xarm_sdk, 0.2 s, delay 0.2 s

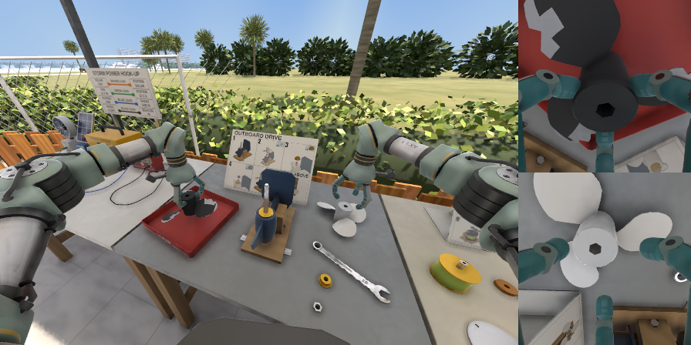R 639 -274 126, 0 0 -100, -75 66 0, 70, tips 0 -43 145, 37 22 145, -38 22 145. L 591 327 114, 0 0 -100, 45 89 0, 47, tips 0 31 140, 26 -16 138, -29 -16 138. Base. Camera 118 10 535, 85 8 -52, 10 -100 0
right.set_servo_cartesian([639.1, -273.8, 126.3, -179.9, -0.1, -131.6])
right.set_gripper_position(420)
right.move_thumb(0.0, -43.1, 145.2)
right.move_index(37.3, 21.5, 145.3)
right.move_middle(-37.5, 21.5, 145.5)
left.set_servo_cartesian([590.7, 327.4, 113.8, -179.8, -0.2, 153.4])
left.set_gripper_position(283)
left.move_thumb(0.0, 31.5, 139.8)
left.move_index(26.1, -15.8, 137.8)
left.move_middle(-28.6, -16.2, 138.4)
base.move(0.0, 0.0, 0.0)

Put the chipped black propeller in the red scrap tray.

right.set_servo_cartesian([638.8, -274.0, 126.3, -180.0, 0.0, -131.6])
right.set_gripper_position(419)
right.move_thumb(0.0, -43.4, 145.2)
right.move_index(36.7, 21.0, 145.9)
right.move_middle(-37.5, 21.4, 145.5)
left.set_servo_cartesian([591.1, 329.1, 67.7, -180.0, -0.1, 153.4])
left.set_gripper_position(193)
left.move_thumb(0.0, 14.6, 131.7)
left.move_index(2.5, -4.0, 123.9)
left.move_middle(-3.7, -3.5, 124.8)
base.move(0.3, 0.1, 0.0)
